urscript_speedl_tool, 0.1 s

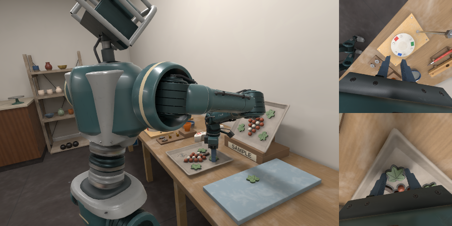R 186 509 921, 0 100 1, -26 0 -96, 51. L -160 306 1369, 1 100 0, 53 -1 85, 30. Base. Camera 528, -2 27 96, 100 8 0

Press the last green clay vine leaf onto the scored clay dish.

speedl(in_tool([-0.001, -0.001, -0.075, 0.00, 0.00, 0.00]), a=5) # right
rq_move(137) # right
speedl(in_tool([0.000, 0.000, 0.000, 0.00, 0.00, 0.00]), a=5) # left
rq_move(186) # left
set_base([0.000, 0.000, 0.00])
